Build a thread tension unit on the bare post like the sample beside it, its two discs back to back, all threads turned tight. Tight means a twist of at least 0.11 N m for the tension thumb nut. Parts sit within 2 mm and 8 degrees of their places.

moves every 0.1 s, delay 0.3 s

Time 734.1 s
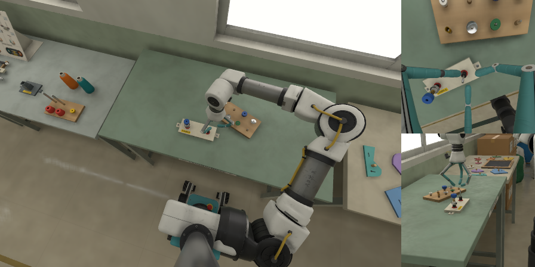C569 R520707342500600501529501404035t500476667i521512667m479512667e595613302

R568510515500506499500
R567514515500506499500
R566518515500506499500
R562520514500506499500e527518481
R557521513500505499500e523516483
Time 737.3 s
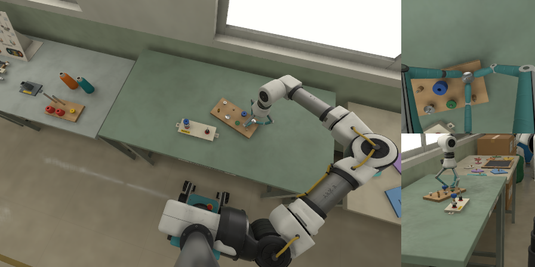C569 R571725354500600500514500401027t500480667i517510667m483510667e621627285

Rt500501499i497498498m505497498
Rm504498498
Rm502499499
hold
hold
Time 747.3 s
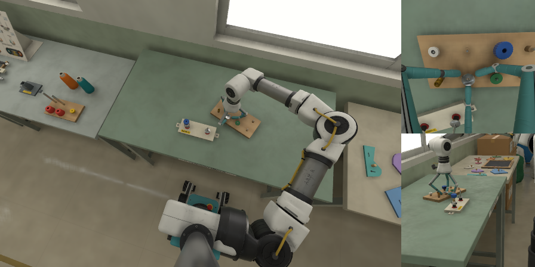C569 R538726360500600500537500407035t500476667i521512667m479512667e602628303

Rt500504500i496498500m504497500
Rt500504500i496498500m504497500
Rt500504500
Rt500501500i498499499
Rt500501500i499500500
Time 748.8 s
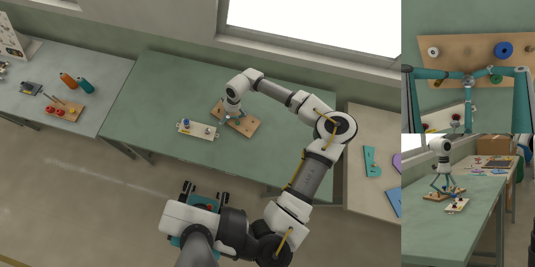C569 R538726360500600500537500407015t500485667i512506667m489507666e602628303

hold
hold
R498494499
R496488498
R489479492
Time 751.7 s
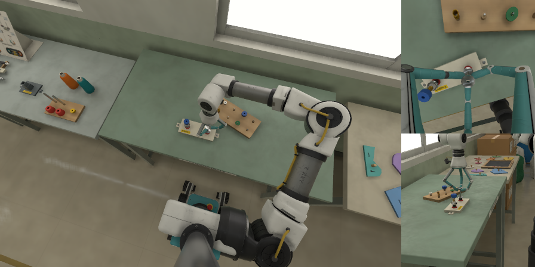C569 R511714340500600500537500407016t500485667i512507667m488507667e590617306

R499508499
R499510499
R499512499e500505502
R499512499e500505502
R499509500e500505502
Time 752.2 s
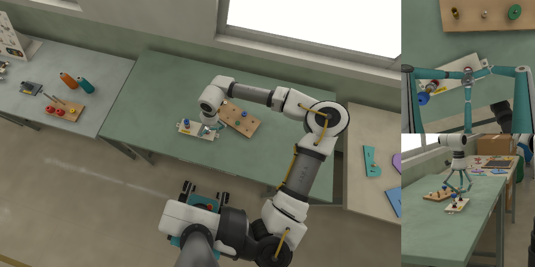C569 R511717340500600500537500407016t500485667i512507667m488507667e590618307

R498506500m499501500e501503501
R499504500t500499501i501501501m499501501
R499503499t500498501i502501501m498502501
R499503499t500494501i505503501m495503501
R499503499t500497500i502501500m498501500
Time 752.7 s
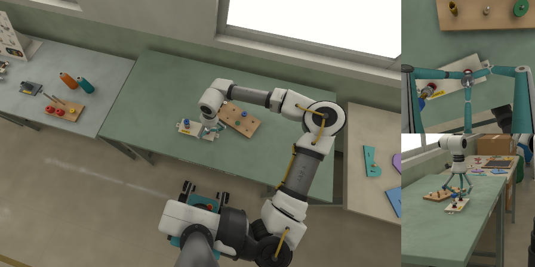C569 R511721340500600500537500407016t500485667i512507667m488507667e589620307

Rt500493500i506503500m494503500
Ri505503500m495503500
hold
Ri502501500
hold
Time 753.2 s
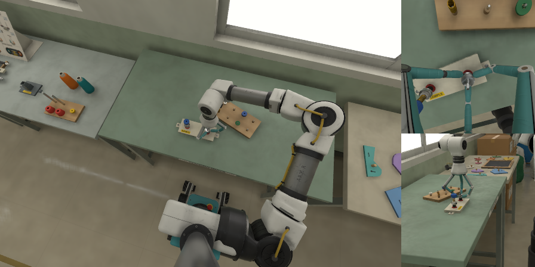C569 R512722340500600500537500407026t500480668i516510668m483509668e589620308

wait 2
R498492499
R499484500
R501470504
R506459511500499500500t500503500i497498500m503498500
R514457526500495500500t500502499i498499499m502499499
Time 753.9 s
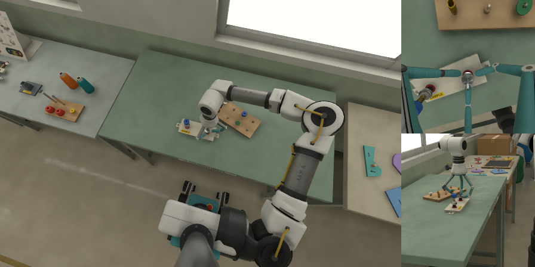C569 R511722340500600500537500407036t500476668i521512668m479512668e589620307

R523463540500490500500t500502499i498499499m502499499
R530475553500485500500
R535487561500482500500t500502499i498499499m502499499e505513503
R537499564500479500500t500502501i499499501m501499501
R537509563500479500500t500501500i499499500m501499500
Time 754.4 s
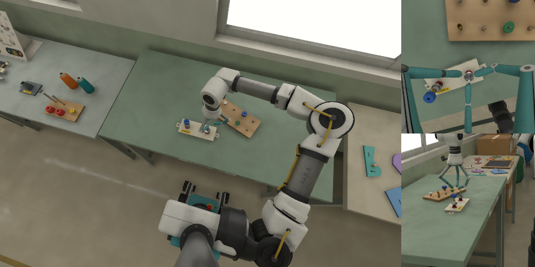C569 R515709346500600500541500409031t500478667i519511667m481511667e591616305

R535518560501479500500t500501500i499499500m501499500
R531525554501482500500t500500501i499500500m501500500
R524527540501487499500t500500501
R515525526501492499500i500500501
R507518513
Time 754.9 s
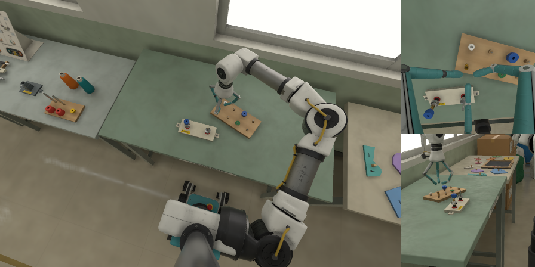C569 R529709370499600499563500422027t500480667i518510667m482510667e591624308

R502511505
R500505501
hold
hold
hold
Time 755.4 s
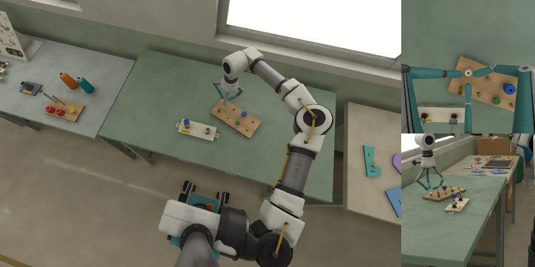C569 R535717381500600499572500430027t500480668i517510668m483510667e589632311

hold
R499504500
R499510500
R499515500
R499516500
R499513499
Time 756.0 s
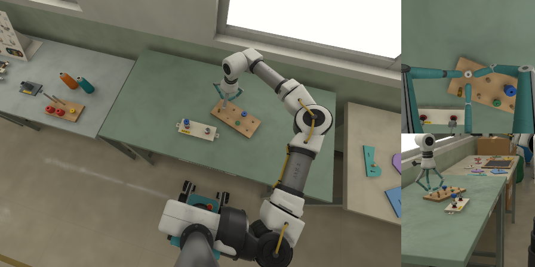C569 R535719381500600500572500430027t500480668i517510668m483510667e589632311

R499509499
hold
hold
hold
Rt500503500i497499500m502499501
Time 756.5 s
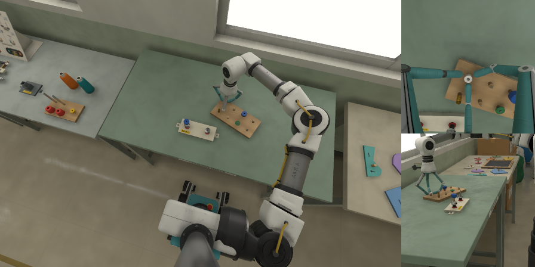C569 R535724381500600500572500430027t500480668i517510668m483510667e589635312

Rt500506500i495497500m504497501
Rm504497500
Rt500506500i495497500m505497500
Ri496498500m505497500
Rt500502498i497499498m503498498
Rt500504496i495497496m505497496
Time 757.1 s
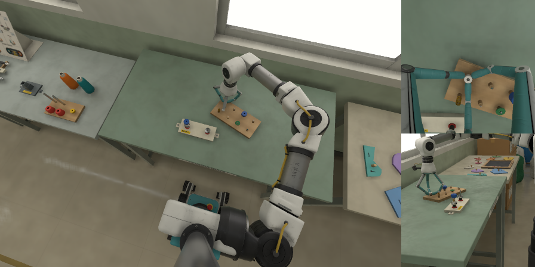C569 R535725381500600500572500430017t500486668i513507668m487508668e589635312

Rm505497495
hold
Rm505497497
hold
hold
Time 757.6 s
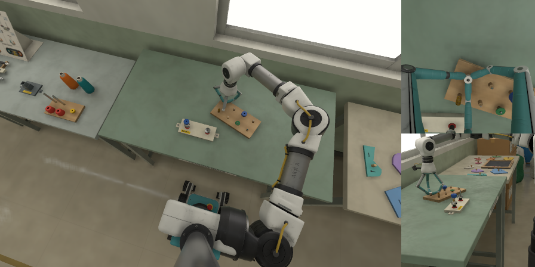C569 R535725381500600500572500430013t500488667i511506667m488507667e589635312

R498493499
R498487498
R493479490500499500500
R488474480500497500500
R480472466500493500500
R473473456500489500500e509476489
R468478447500486500500
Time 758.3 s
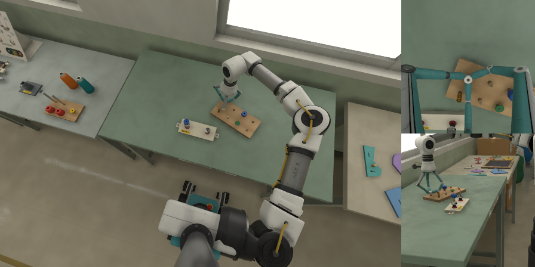C569 R535722381500600500572500430013t500487667i511506667m488507667e589634311

R466482443500483500500
R465486441499481500500
R465488441499480500500
R466492443499481500500
R469494448499483500500
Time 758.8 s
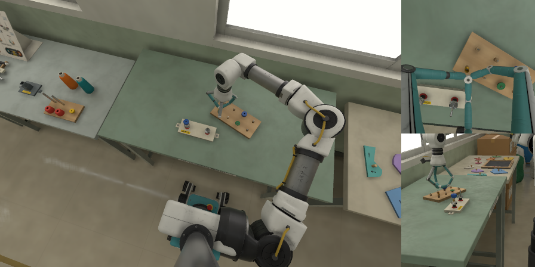C569 R525712364500600501581500441013t500487667i511506667m488507667e592624307

R475498458500487500500
R481501468500491500500e495496501
R488503481e497498501
R493503490499498500500
R497503495
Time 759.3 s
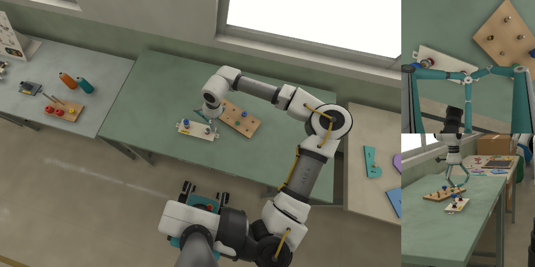C569 R514709344500600500592500462013t500487666i511506667m488507667e592620305

hold
hold
hold
hold
hold
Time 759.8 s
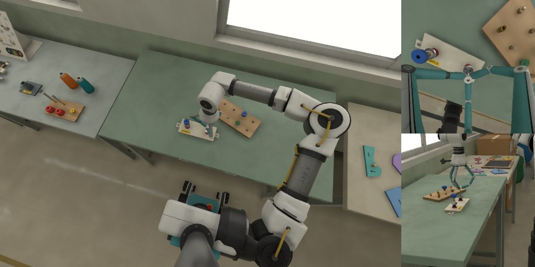C569 R511711340500600500594500466013t500487666i511506667m488507667e592620306

hold
R499501500t500503499i495498497m504496498
R499503500
R499505500500501500500
R499505499500503500500
R498504499501509500500
R498504499501516500500
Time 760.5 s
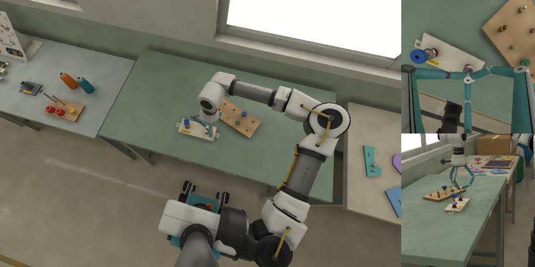C569 R511712340500600500594500465013t500487667i510506666m488506667e592621307

R498503499500521500500
R499502499500524500500i497497498m505497497
R499501499500525500500
R499500499500524500500
R499499499500518500500
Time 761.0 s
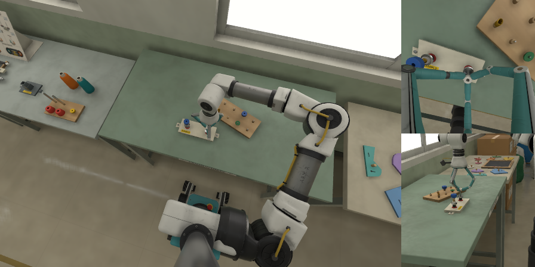C569 R511714340500600500587500451013t500487667i510506666m487506667e591621307

hold
hold
hold
hold
hold
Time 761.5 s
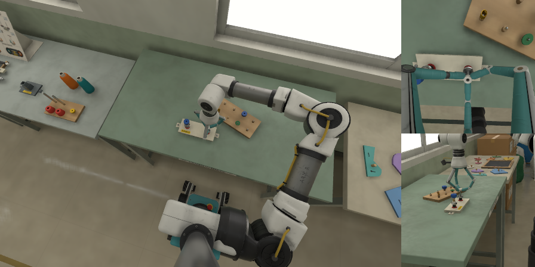C569 R511714340500600500572500431013t500487667i511506666m488506667e591620306

R498505500
R498511500
R499517499i497498499e498506503
R499518499e497508504
R499514499
R499509499i497499499m504498498
Rt500501499i499499499m501499499
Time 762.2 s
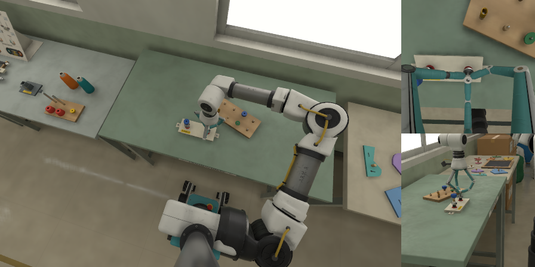C569 R511717340499600500572500430013t500487667i511506666m488506667e591621307

Rt500499500i500500499m499500500
Rt500498500i501500500m499500500
Rt500498500i502501500m498501500
Rt500497500i502501500m498501500
Rt500495500i504503500m496503500
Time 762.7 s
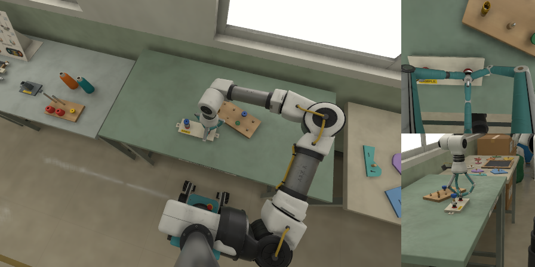C569 R511721340499600500572500430015t500486667i512506667m487507667e590622308

Rm497502500
Ri503502501
hold
hold
hold
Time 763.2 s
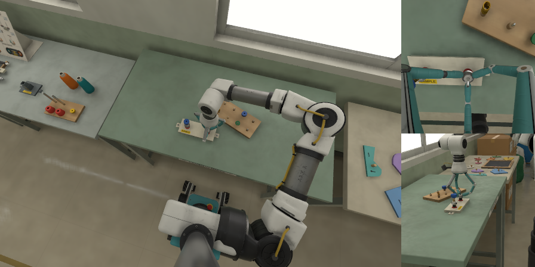C569 R511721340499600500572500430025t500481667i516509667m483509667e590622308

R498493500
R499485500500500499500
R501473504
R504465510
R511466523
R518474535
R524489547
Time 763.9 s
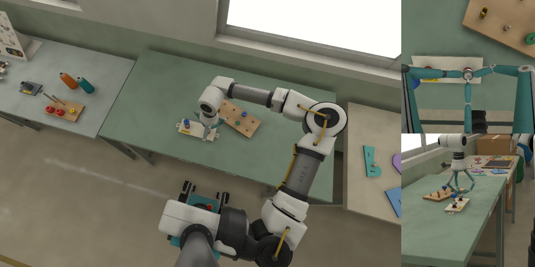C569 R512716340500600500572500430027t500480667i517509667m483509667e590621307

R527502554e501514505
R528514555e500519507
R526520551e496520509
R520521540e497522509
R514519528e497517507
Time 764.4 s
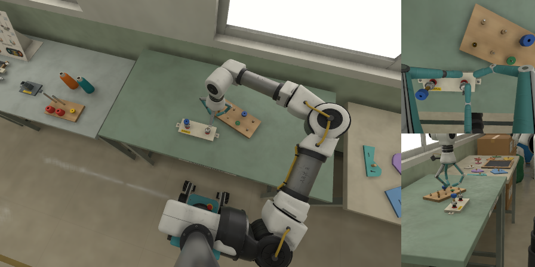C569 R519710356500600499572500430027t500480667i517509667m483509667e592620306

R507514516
R503509508
hold
hold
R499500499
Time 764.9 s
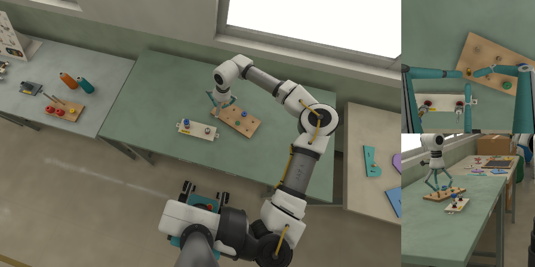C569 R526717369500600499572500430027t500480667i517509667m483509667e590627309

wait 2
R499503499
R499507498
R499511498
R499513498
R499510499
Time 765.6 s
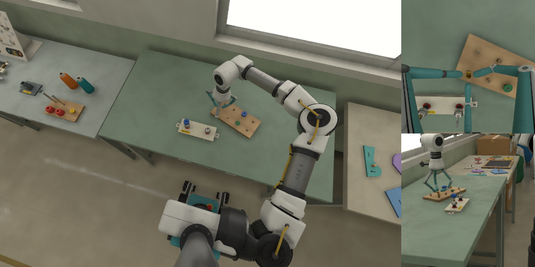C569 R526718369500600500572500430027t500480667i517509667m483509667e590628309

R499507499
R499503500
hold
hold
Rt500505500i496498500m504498500
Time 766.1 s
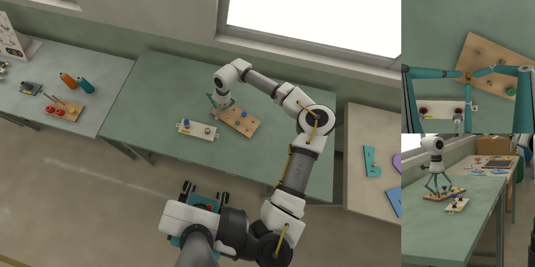C569 R526722369500600500572500430027t500480667i517509667m483509667e590630310

hold
Ri496498500
Rt500505500i496498500m504498500
Ri496498500m504498500
Rt500505500i496498500
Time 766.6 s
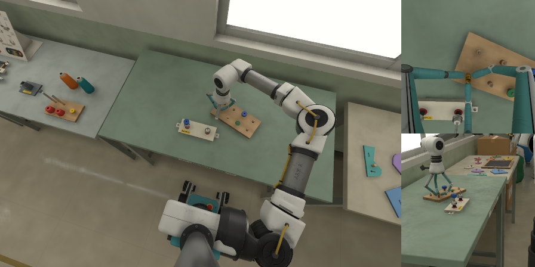C569 R526723369500600500572500430019t500485667i513508667m486508667e590630310

Rt500505500i496497500m504498500
Rt500501500i499500500m501500500
Rt500502498i497498498m503498498
Rt500502497i495497496m505497497
hold
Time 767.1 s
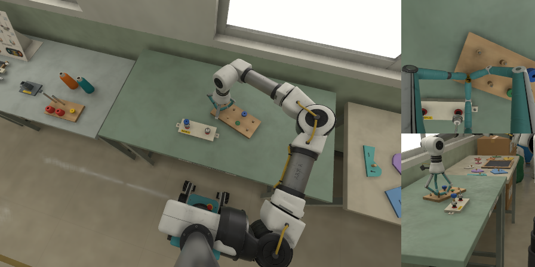C569 R526723369500600500572500430009t500490668i509505668m490506668e590630310

Rt500504499
Ri495498498
hold
Rt500503498
hold
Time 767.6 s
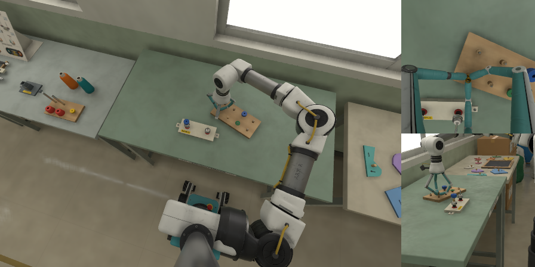C569 R526723369500600500572500430008t500490667i509505667m490506667e590630310

hold
R499492499
R497484496
R492474486
R485467472
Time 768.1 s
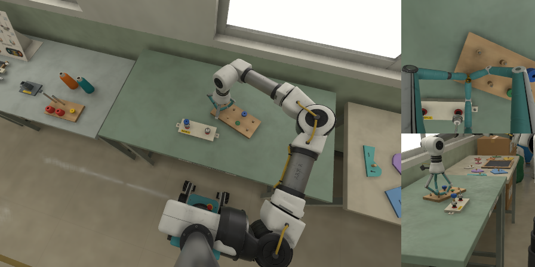C569 R526723369500600500572500430008t500491667i509505667m490506667e590630310

R477467457
R470470446
R467478440e501477491
R468485440e499478492
R473492449
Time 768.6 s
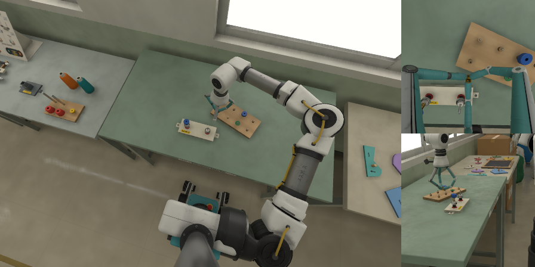C569 R522713361500600500572500430008t500491667i509505667m490506667e591625308

R479498461
R486502476
R493503488
R497502495
hold
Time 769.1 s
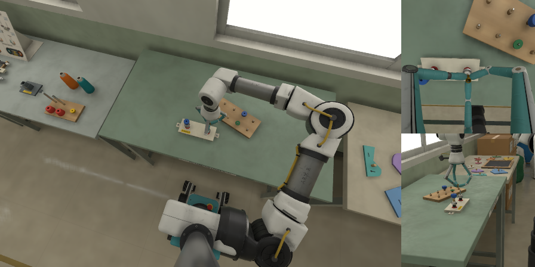C569 R512709342500600501572500430008t500491667i509505667m490506667e591617306

hold
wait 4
R498501499
R499503500
R499505500
R499505500
